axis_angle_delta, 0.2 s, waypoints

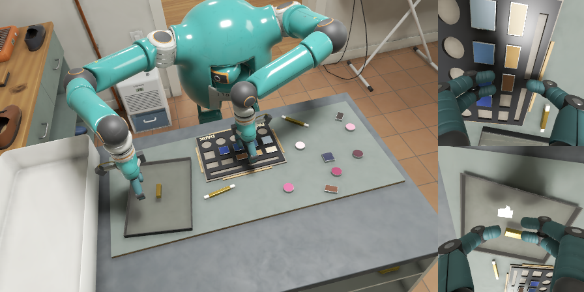R 554 -383 86, 0 0 -100, -99 -16 0, 27, tips 0 -23 129, 12 21 130, -12 22 130. L 483 -46 43, 0 0 -100, 100 9 0, 44, tips 0 31 130, 12 -30 131, -12 -30 131. Base. Camera 1187 -213 877, -67 8 -74, 22 97 -10

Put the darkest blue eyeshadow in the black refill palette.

right position: 0.0 0.0 0.0; rotation: -0.86 -0.19 -0.48 0.1; thumb: 0.0 0.1 0.0; index: 0.0 -0.1 0.0; middle: 0.0 0.0 0.0
left position: 1.5 4.4 0.5; rotation: 0.00 0.00 1.00 14.5; gripper: 4.4; thumb: 0.0 0.0 0.1; index: 0.0 0.0 0.0; middle: 0.0 0.0 0.0
base: 0.0 0.0 0.0
